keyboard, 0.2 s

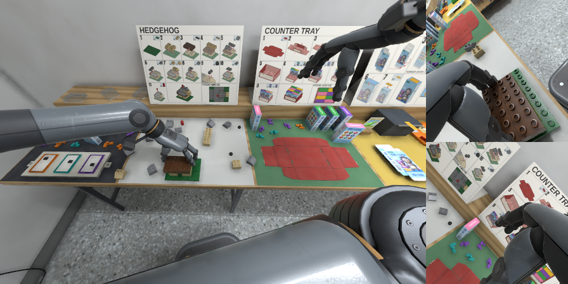R 280 191 355, 0 100 0, -25 0 97, 96, tips 17 -13 122, 29 106 123, 6 107 125, -18 107 121. L -128 453 286, -6 100 -5, -100 -6 2, 93, tips 17 9 123, 29 -102 125, 6 -100 125, -14 -43 57. Head -14 51. Camera 497, 0 77 64, 100 0 0

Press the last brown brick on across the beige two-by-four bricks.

L> r5 thumb 0 11 -2 index 0 -5 -2 middle 0 -5 -1
